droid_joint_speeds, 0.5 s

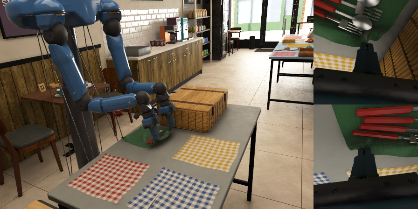R joints -21 7 92 -4 -84 15, 516 -66 851, 27 3 -96, -10 100 0, 2. L joints -18 9 92 -6 -85 21, 534 90 859, 28 2 -96, -5 100 0, 2. Torso joints 740. Base. Camera 1115 -1030 1451, -49 80 -34, 87 49 -7

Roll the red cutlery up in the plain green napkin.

[-0.08, -0.23, 0.30, -0.09, 0.14, 0.07, 1.00, -0.09, -0.23, 0.32, -0.11, 0.11, 0.08, 0.97, 0.000, 0.000, 0.000, 0.000]
